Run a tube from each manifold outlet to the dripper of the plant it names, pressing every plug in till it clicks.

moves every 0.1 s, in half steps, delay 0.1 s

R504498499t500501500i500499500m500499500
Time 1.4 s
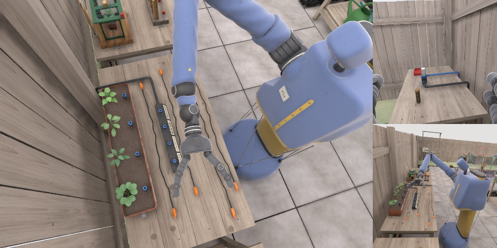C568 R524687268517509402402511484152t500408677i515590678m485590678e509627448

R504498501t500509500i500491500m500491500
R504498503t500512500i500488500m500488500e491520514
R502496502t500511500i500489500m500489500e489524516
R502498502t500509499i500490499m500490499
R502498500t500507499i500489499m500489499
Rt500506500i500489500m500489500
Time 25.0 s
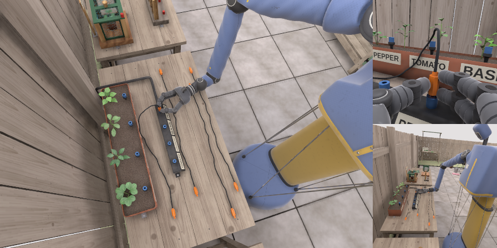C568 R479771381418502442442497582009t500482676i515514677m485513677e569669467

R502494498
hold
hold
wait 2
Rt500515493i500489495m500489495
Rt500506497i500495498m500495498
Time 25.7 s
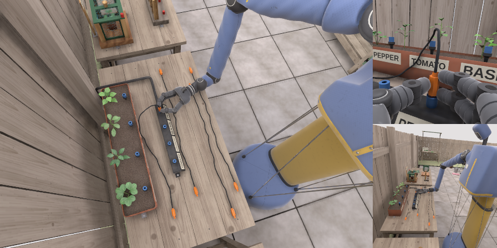C568 R479771381418502442442497582012t500480676i515515678m485515677e569668467

Rt500499500i500501500m500501500
Rt500498500i500502500m500502500
Rt500497500i500503500m500503500
Rt500497500i500503500m500503500
R502496498502500498500m500503500
Rt500499500i500503500m500503500
R502496498500500500500i500503500m500503500
hold
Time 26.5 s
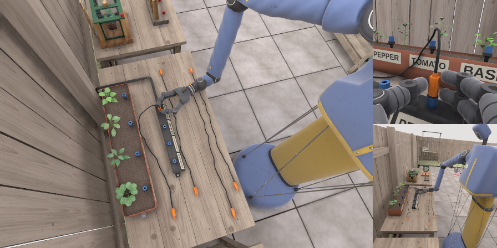C568 R479771381418504442442497582019t500477676i515519678m485519677e568668467

Rm500502500
R500496498
R497496495i500501500
R495496493
R499496496
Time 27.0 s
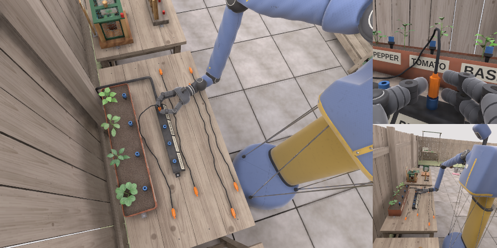C568 R479771380418503442442497582021t500477676i515521678m485521677e568668467

hold
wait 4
R504496499
hold
hold
hold
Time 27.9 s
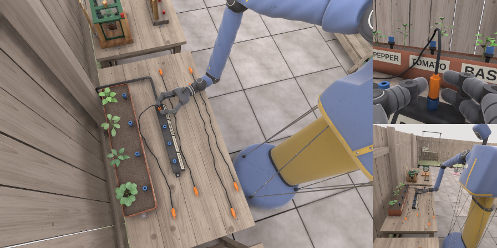C568 R479771380418503442442497582021t500477676i515522678m485521677e568668467

R502496500t500504500i500496500m500497500
hold
R502496500t500504500i500496500
Rt500499500i500496500m500496500
Ri500496500m500497501
Ri500496500m500497501
R502498500i500499500m500496500
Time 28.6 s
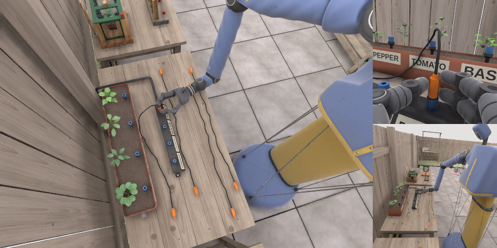C568 R479771381418503442442497582015t500479676i515516678m485516678e568668467

R502502498i500501500m500495500
R502508498m500494500
R502510498t500510497i500492497m500493497
R502508498t500524489i500479491m500482491e509518498
R502508498t500536480i500471486m500472484e514518501
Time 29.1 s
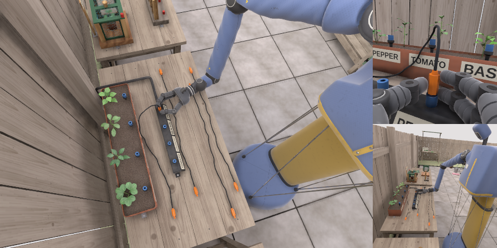C568 R478772381418503442442497582012t500480676i515515678m485514679e569670466

R504512501t500536479i500471485m500471484e515520499
R506516501i500471486
R506520501t500535480m500471485
R504524501
R504526501e511522496
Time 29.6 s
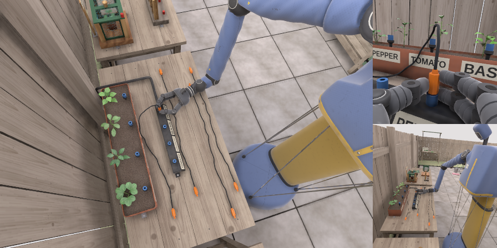C568 R478773381418502442442497582010t500481675i515514677m485513678e571673466

R506530501e517524497
R506532501e515522497
R500498500500500498500e498496502
R502498500503500496500
hold
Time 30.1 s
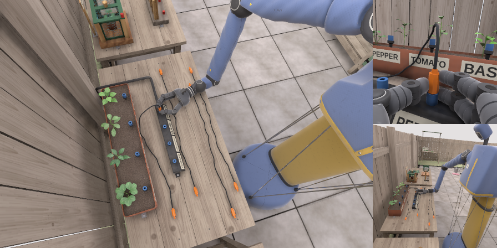C568 R478773381418501442442498582010t500481675i515514677m485513678e572673467

hold
R502500498502500500500
hold
Rt500531485i500474490m500472486
Rt500518494i500489497m500488496
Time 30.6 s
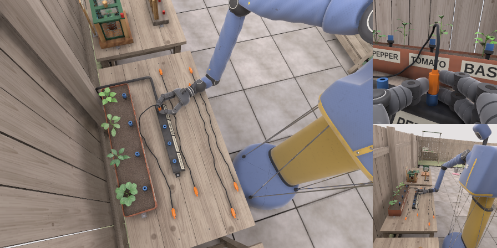C568 R478773381418501443442497582010t500481675i515514678m485513678e572673467

Rt500488507i500515505m500520507
Rt500451509i500558506m500558506
Rt500434503i500566503m500570501
Rt500442496i500549499m500549498
Rt500468492i500528494m500528494
R504496501t500486494i500517494m500515494
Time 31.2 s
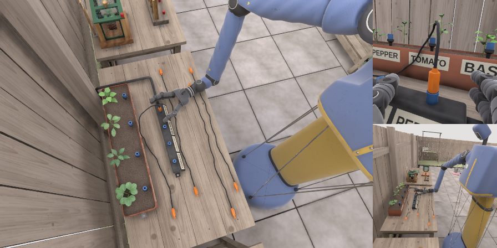C568 R478774380418502442442497582137t500417681i515576683m485578683e572673467

Rt500493497m500511496
R508494502t500502498i500502497m500501497
R522486502502500500500t500511499i500490499m500490499
R539472500505498503500
R554450484512492513500t500513500i500489500m500489500
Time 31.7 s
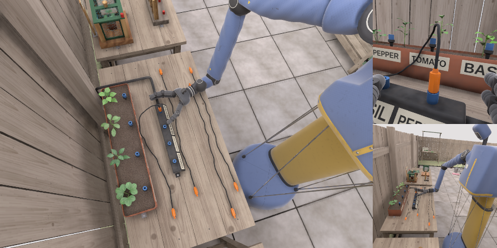C568 R481772381418503443443496582142t500417677i515581678m485581679e573670469

R560432463520486522500t500509500i500489500m500489500
R550430445538482532500i500489500m500489500e492452521
R536436434554480537500t500505500i500489500m500489500e484442519
R524444429562478539500t500505500i500489500m500489500e480438516
R520452431563476539500t500507500i500489500m500489500
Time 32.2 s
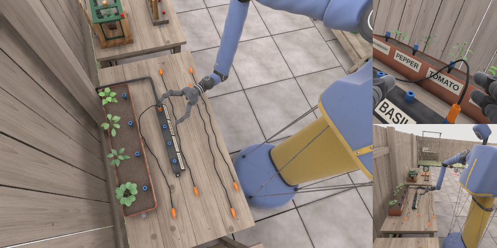C568 R493757369425504434439457566114t500429677i515565678m485566678e571656476

R516456430563474539500t500508500i500489500m500489500
R514460429563472539500t500509500i500488500m500489500
R511464427563470539500t500509500i500488498m500488499
R509466426562466539500t500509500i500488493m500488494
R507468426560464539500t500509500i500488487m500488489e481450502
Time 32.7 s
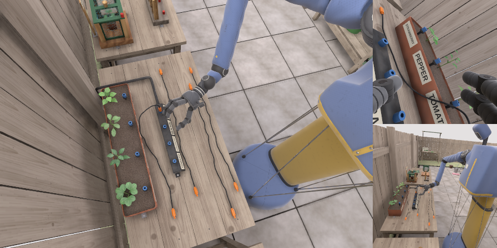C568 R497748350437521425454413514085t500441677i515548677m485549678e569643479

R507472426560462539500t500509500i500488484m500487483e478454498
R505476424558458538500t500509497i500489488m500489487e473460491
R505476425556456536500t500512490i500490494m500490493
R503478425554454535500t500512485i500490498m500490498
R505482424552450537500t500512485i500495500m500494500
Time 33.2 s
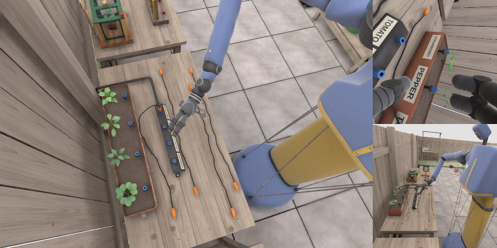C568 R498742331454542422492411456051t500456671i515530660m485530661e561634476

R503484423550448537500t500510490i500496500m500495500
R501486423548448536500t500508496i500498500
R502490421546446534500t500506499e431478435
R504492421544444533500t500505500e424474421
R502494419543442531500t500499500e420472410
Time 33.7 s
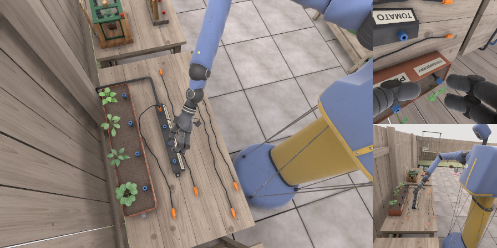C568 R498740311472563428546443432031t500470659i515524660m485524661e545629461

R502500419543442529500t500503500e417472396
R503502417541440529500t500503500e414466379
R503506415542440527500e418472369
R504510417540444524500e426482361
R504514419539446520500
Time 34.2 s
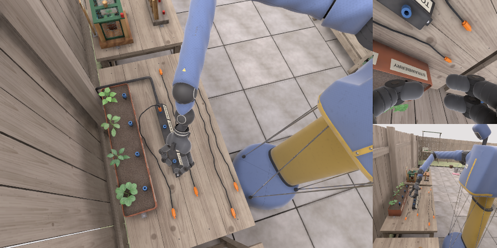C568 R498742290487582444588484456027t500474659i515524660m485524660e524622430

R502518419537448518500e442494343
R503524413540448514500e453522338
R505536413539450510500e466548334
R505542415538456506500e478554334
R506548422536462503500e491560333
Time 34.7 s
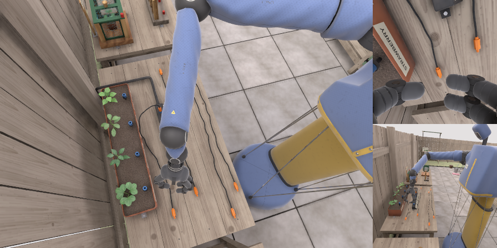C568 R498750269497596471600504500027t500474659i515524660m485524660e513627389

R506556428532468502500e505572344
R509568435529476500500e514568348
R508578440525482499500e520550349
R506592448520492500500
R506596462514498503500
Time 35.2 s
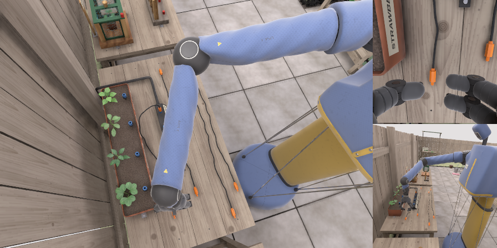C568 R499767252502600496597499526027t500474659i515524660m485524660e516641351

R506582481507502504500
R504552493
R504524501
hold
hold
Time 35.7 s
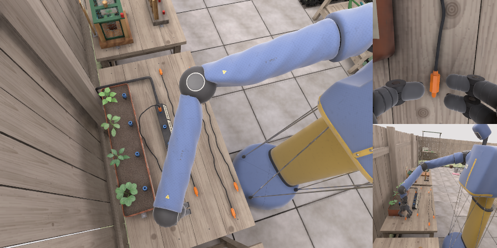C568 R499782249501600501597499525027t500474659i515524660m485524660e520649342

hold
R503508496500502500500
R501520494
R503528496500502500500
R502528498
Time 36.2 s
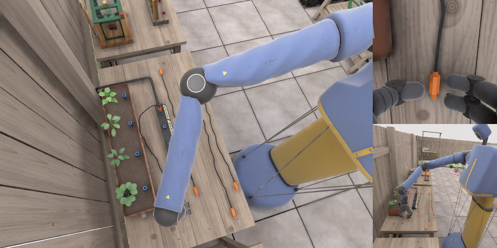C568 R499785248501600501597499524027t500474659i515524660m485524660e521651341

R504524501
R504518501
R502508500
hold
hold
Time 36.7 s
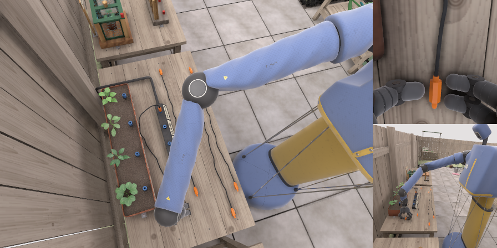C568 R499790248501600501597499524027t500475658i515524660m485524660e522653340

R502502502t500504501i500495500m500495500
hold
Ri500495500m500495500
R504502503t500503500i500495500m500495500
Ri500495500m500495500
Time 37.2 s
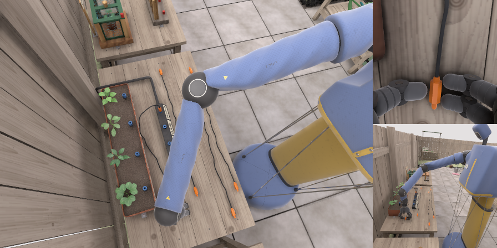C568 R499790248501600501597499524017t500478658i515519660m485519660e522653340

Rt500503500i500495500m500495500
Rt500503500i500495500m500495500
R502502500t500503499i500497499m500498499
Rt500511494i500491495m500491495
Rt500520487i500484490m500484490
Rt500521486i500482489m500482489
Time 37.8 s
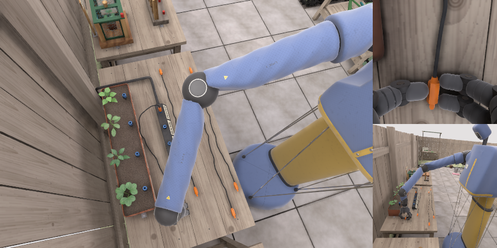C568 R499790248501600501597499524011t500481657i515515659m485514659e522654340

Rt500521487i500481490m500481490
hold
hold
R500480500
R500456502
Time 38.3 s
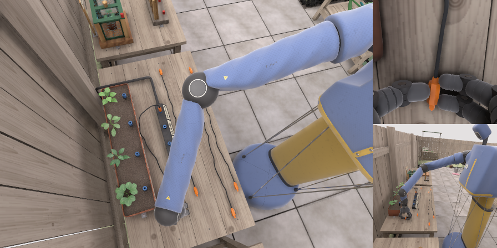C568 R499790248501600501597499524009t500482657i515514659m485514659e522653341

R495420505t500520488i500482490m500483490
R493394513500504502500t500517491i500485492m500485492
R486380520497520504500t500515492m500486493e472438547
R480382529495538503500t500518490i500484491m500484492e475444562
R477396532489556506500t500520488i500482490m500483490e481464584
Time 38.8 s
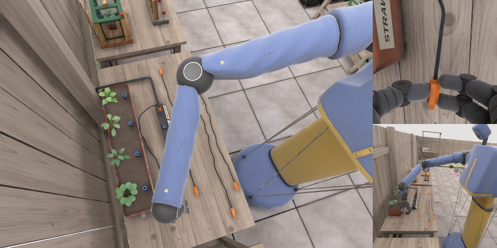C568 R496767252498600499599502514009t500482657i515514660m485514659e515639353

R479412533482568509500t500521487i500481489m500482489e488484600
R481430533478574510500e495500605
R482440531474574507500e500506602
R482450531471574504500
R482454531467574503500
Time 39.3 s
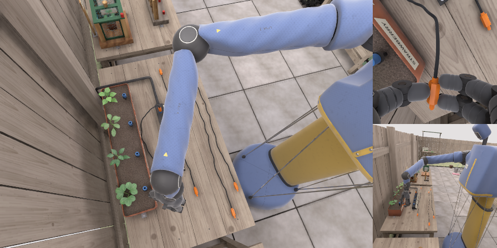C568 R490747260486598484588505453009t500482657i515514660m485514659e514638380

R483458531465572501500
R485462532462570498500
R483466531460570498500e528530604
R483470533456568495500e534530603
R483472531455566493500
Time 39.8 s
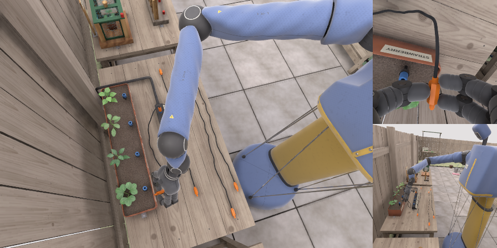C568 R485737268470589466541481411009t500482657i515514660m485514659e520644407

R483476533451564490500
R483478533449560488500
R483478535446558485500
R483480533444556485500e557536593
R481484533442554482500e558534587
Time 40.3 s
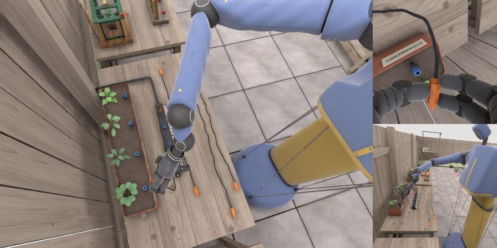C568 R479730277455575451486440422009t500483657i515514660m485514659e533654431

R481486535441550480500e561536582
R481488535437548479500e564538576
R480490537435544477500e564538568
R480492537433540476500e562538557
R478496536434538474500e558536548
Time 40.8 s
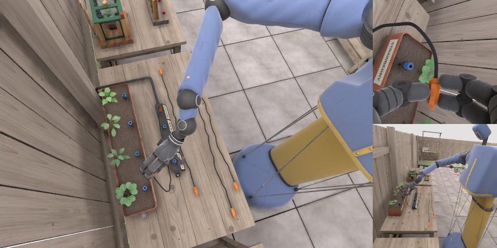C568 R473726286443554438446419478009t500483657i515514660m485514659e548663449

R478498538432534474500e555538540
R476500538430530472500e552540533
R476504540428526471500e550544524
R475510542428524471500e547546518
R473516543428520471500
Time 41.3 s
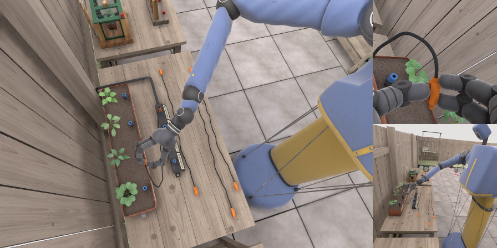C568 R466726296435529429429443541009t500482657i515514660m485514659e561672457

R468524547426514471500
R465534550430510472500
R463558550447506481500e533562478
R463574543465502491500e521558467
R472570525482500498500e513548466
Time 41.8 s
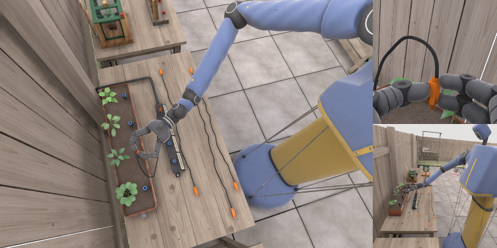C568 R456735309433503426426492567009t500482657i515514660m485514659e570686454

R486550507t500519489i500482489e508534471
R498528500500502500500e504520482
Rt500517491i500484491m500484491e502510492
Rt500514493i500486492m500487492
hold
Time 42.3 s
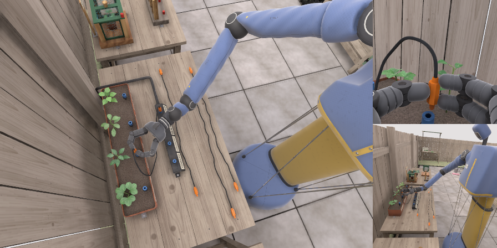C568 R453745312432500426426496568009t500482657i515514660m485514659e571691450

hold
hold
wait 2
R505498497
R507502495
R507504495502500502500
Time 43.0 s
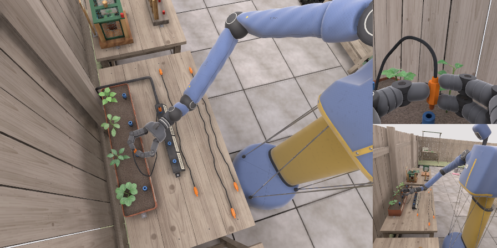C568 R453745311432500426426496568009t500482658i515514660m485514659e571691450

R505506497
R502508498
R502508498
R502508498
R504508499
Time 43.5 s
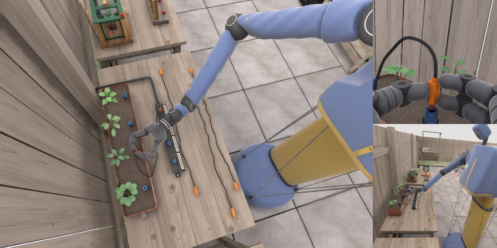C568 R453748311432500426426495568009t500482658i515514660m485514659e572693449

R504508499
R504510499t500517491i500484491m500485491
R504512499t500519489i500482490m500483490
R504516499t500521487i500481488m500481488
R504516499
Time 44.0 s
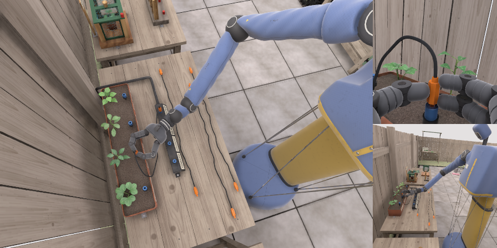C568 R453750311432500426427495568009t500482657i515514660m485514659e572694448

R504518499
R504522501
R504526501t500521486i500481489m500482489
R504528499
R504528499e500508490
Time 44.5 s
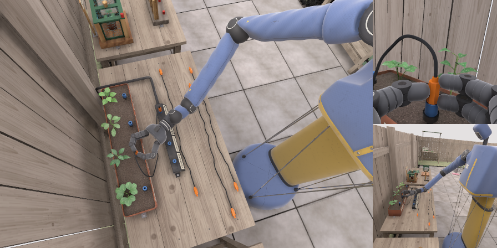C568 R453751311432499426427495568009t500482657i515514659m485513659e572695447

R504532499
R504536499
R498500498500500500500
R502500498
hold
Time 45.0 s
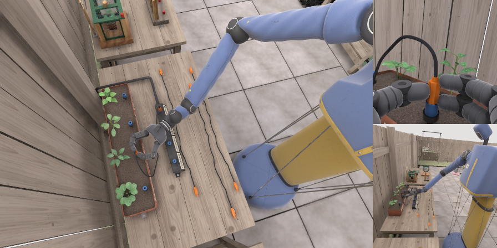C568 R453751311432500427427495568009t500482657i515514659m485513659e572695447

hold
hold
R502502498
hold
R504500499
R504496499
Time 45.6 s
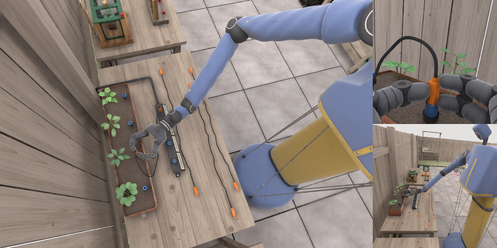C568 R453751311432500427427495568009t500482657i515514659m485513659e572695447

hold
R504496499500500500500
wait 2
R504498499t500515491i500486493m500487493
R504500499t500505497i500496498m500496498
Rt500499500i500501500m500501500
Rt500498500i500502500m500502500
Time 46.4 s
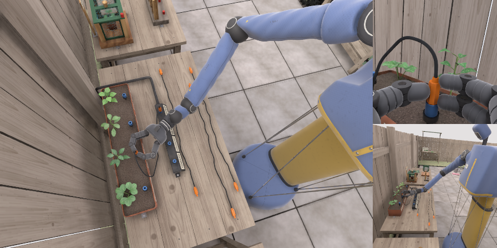C568 R453751311432500427427495568010t500482657i515515660m485514659e572695447

R502500498t500497500i500502500m500502500
Rt500496500i500504500m500504500
Rt500492501i500508499m500508500
Rt500495501i500508499m500508500
Ri500505500m500505500
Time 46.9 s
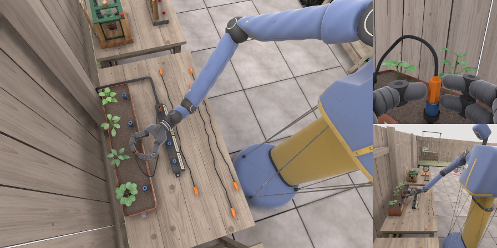C568 R454752311432500426427495568023t500475658i515522660m485521660e572695447

R505496503i500501500
R516492513t500501500
R531488527i500499500
R559476542502498498500e519460559
R582466549511492498500e517434579
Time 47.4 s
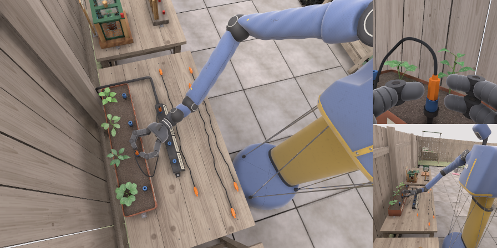C568 R458750315432500427427495568027t500475658i515524660m485524660e575691454

R585460535531482508500e499402584
R577464512551472519500
R560470494562464525500
R550478486565460530500
R543482480563456533500
